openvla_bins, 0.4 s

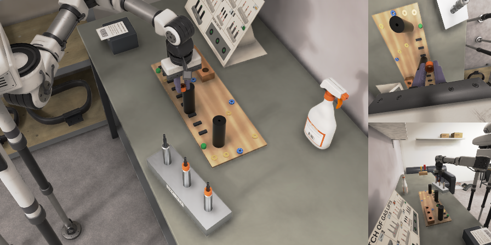R -4 -112 1366, 4 62 78, -90 36 -24, 20. Base. Camera 1209, -4 -63 -78

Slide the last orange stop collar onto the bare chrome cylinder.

103 174 68 129 128 128 0 128 128 128
